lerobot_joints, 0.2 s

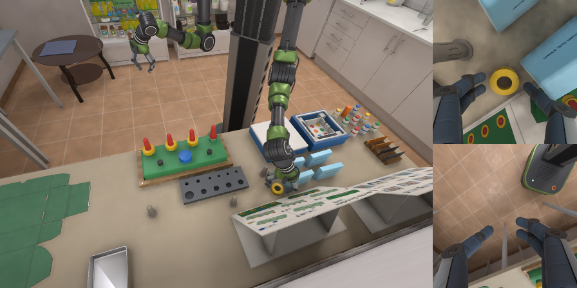R joints 20 -7 128 -29 -92 -141, 397 -390 212, 0 0 -100, -37 93 0, 37, tips 0 -28 146, 12 27 147, -12 26 147. L joints 21 27 54 -40 -72 -97, 579 480 32, 0 0 -100, -7 100 0, 62, tips 0 40 146, 12 -40 147, -12 -40 147. Torso joints 773. Base. Camera 1076 426 814, -56 -29 -78, -51 86 4
{"right_j1.pos": 19.8, "right_j2.pos": -6.5, "right_j3.pos": 128.4, "right_j4.pos": -28.7, "right_j5.pos": -92.3, "right_j6.pos": -140.6, "right_grip.pos": 30, "right_thumb_x.pos": 0.0, "right_thumb_y.pos": -28.0, "right_thumb_z.pos": 145.6, "right_index_x.pos": 11.5, "right_index_y.pos": 26.6, "right_index_z.pos": 146.7, "right_middle_x.pos": -11.5, "right_middle_y.pos": 26.3, "right_middle_z.pos": 147.0, "left_j1.pos": 20.6, "left_j2.pos": 26.9, "left_j3.pos": 54.2, "left_j4.pos": -40.2, "left_j5.pos": -72.4, "left_j6.pos": -96.9, "left_grip.pos": 50, "left_thumb_x.pos": 0.0, "left_thumb_y.pos": 40.0, "left_thumb_z.pos": 145.7, "left_index_x.pos": 11.5, "left_index_y.pos": -39.5, "left_index_z.pos": 146.7, "left_middle_x.pos": -11.5, "left_middle_y.pos": -39.6, "left_middle_z.pos": 146.6, "t1.pos": 772.6, "forward.pos": 0.0, "left.pos": 0.0, "turn_left.pos": 0.0}

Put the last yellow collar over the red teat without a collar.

{"right_j1.pos": 19.8, "right_j2.pos": -6.5, "right_j3.pos": 128.4, "right_j4.pos": -28.7, "right_j5.pos": -92.3, "right_j6.pos": -140.6, "right_grip.pos": 30, "right_thumb_x.pos": 0.0, "right_thumb_y.pos": -28.9, "right_thumb_z.pos": 145.6, "right_index_x.pos": 11.5, "right_index_y.pos": 27.1, "right_index_z.pos": 146.8, "right_middle_x.pos": -11.5, "right_middle_y.pos": 26.2, "right_middle_z.pos": 147.0, "left_j1.pos": 20.6, "left_j2.pos": 27.6, "left_j3.pos": 50.8, "left_j4.pos": -40.8, "left_j5.pos": -70.3, "left_j6.pos": -95.0, "left_grip.pos": 42, "left_thumb_x.pos": 0.0, "left_thumb_y.pos": 35.0, "left_thumb_z.pos": 145.7, "left_index_x.pos": 11.5, "left_index_y.pos": -34.5, "left_index_z.pos": 146.7, "left_middle_x.pos": -11.5, "left_middle_y.pos": -34.6, "left_middle_z.pos": 146.6, "t1.pos": 772.6, "forward.pos": 0.1, "left.pos": 0.1, "turn_left.pos": 0.0}
